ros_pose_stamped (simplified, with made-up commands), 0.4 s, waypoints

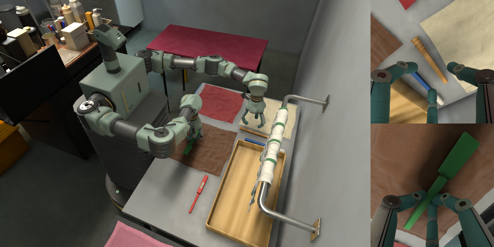R 400 24 814, 0 0 -100, -100 -2 0, 8, tips 0 -19 147, 6 5 145, -8 5 144. L 666 201 866, 9 0 -100, 8 100 0, 57, tips 0 37 146, 31 -18 146, -32 -18 146. Base. Camera 732 -695 1769, -31 61 -73, 91 42 -4
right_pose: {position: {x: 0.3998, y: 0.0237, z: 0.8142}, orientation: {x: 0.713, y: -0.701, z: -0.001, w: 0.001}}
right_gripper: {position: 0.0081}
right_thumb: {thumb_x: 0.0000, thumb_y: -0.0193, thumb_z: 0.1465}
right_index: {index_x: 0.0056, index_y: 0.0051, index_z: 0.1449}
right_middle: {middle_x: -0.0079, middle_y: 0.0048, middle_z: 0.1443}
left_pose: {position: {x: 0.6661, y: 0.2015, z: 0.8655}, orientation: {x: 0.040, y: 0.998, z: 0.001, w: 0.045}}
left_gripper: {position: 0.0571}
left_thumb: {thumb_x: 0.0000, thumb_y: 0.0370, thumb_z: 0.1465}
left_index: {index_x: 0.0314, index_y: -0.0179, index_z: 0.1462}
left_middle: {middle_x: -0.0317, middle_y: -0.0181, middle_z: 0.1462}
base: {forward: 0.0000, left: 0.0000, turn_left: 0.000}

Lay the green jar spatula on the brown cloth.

right_pose: {position: {x: 0.3999, y: 0.0227, z: 0.8116}, orientation: {x: 0.713, y: -0.702, z: -0.001, w: 0.001}}
right_gripper: {position: 0.0000}
right_thumb: {thumb_x: 0.0010, thumb_y: -0.0004, thumb_z: 0.1366}
right_index: {index_x: 0.0000, index_y: -0.0098, index_z: 0.1377}
right_middle: {middle_x: -0.0063, middle_y: -0.0059, middle_z: 0.1409}
left_pose: {position: {x: 0.6661, y: 0.2014, z: 0.8655}, orientation: {x: 0.040, y: 0.998, z: 0.001, w: 0.045}}
left_gripper: {position: 0.0575}
left_thumb: {thumb_x: 0.0000, thumb_y: 0.0368, thumb_z: 0.1466}
left_index: {index_x: 0.0312, index_y: -0.0177, index_z: 0.1463}
left_middle: {middle_x: -0.0315, middle_y: -0.0178, middle_z: 0.1463}
base: {forward: 0.0001, left: 0.0000, turn_left: 0.000}
